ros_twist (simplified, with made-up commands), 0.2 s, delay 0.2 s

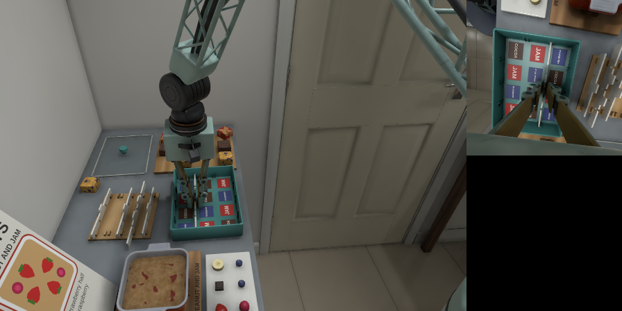R 580 -492 33, 0 0 -100, 100 2 0, 16. Camera 534 184 677, -7 -80 -59, -100 9 0

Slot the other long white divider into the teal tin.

twist: {linear: {x: 0.029, y: 0.000, z: 0.147}, angular: {x: 0.00, y: 0.00, z: 0.00}}
gripper: {position: 0.016}
